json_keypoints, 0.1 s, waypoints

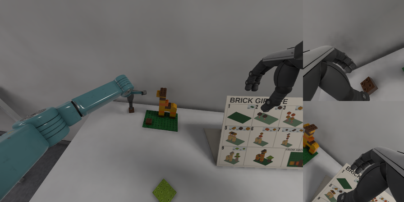R 400 -253 362, 0 -1 -100, 99 -13 0, 62, tips 16 8 125, 21 85 126, 4 85 126. L 674 144 70, 0 0 -100, -97 -23 0, 61, tips 16 -9 124, 21 -85 126, 4 -85 125. Base. Head 2 42. Camera 159 3 550, 74 3 -67, 4 -100 0
{"right": {"points": [400.4, -250.9, 482.1, 359.2, -247.3, 362.2, 440.6, -257.7, 362.1], "thumb": [15.5, 8.1, 124.7], "index": [20.9, 84.9, 125.8], "middle": [4.1, 85.3, 125.6]}, "left": {"points": [673.8, 143.6, 190.3, 634.3, 134.4, 70.3, 713.3, 153.1, 70.3], "thumb": [15.5, -9.2, 124.4], "index": [20.8, -85.4, 125.6], "middle": [4.1, -85.2, 125.3]}, "base": [0.0, 0.0, 0.000], "head": [0.036, 0.731]}

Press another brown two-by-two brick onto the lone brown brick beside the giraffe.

{"right": {"points": [400.4, -251.0, 482.1, 359.3, -247.4, 362.2, 440.7, -257.7, 362.0], "thumb": [15.6, 7.7, 124.7], "index": [20.9, 85.1, 125.8], "middle": [4.1, 85.5, 125.7]}, "left": {"points": [673.8, 143.5, 190.6, 634.0, 134.3, 70.6, 713.2, 152.6, 70.6], "thumb": [15.5, -8.9, 124.4], "index": [20.8, -85.2, 125.7], "middle": [4.0, -85.7, 125.3]}, "base": [0.0, 0.3, -0.001], "head": [0.037, 0.731]}
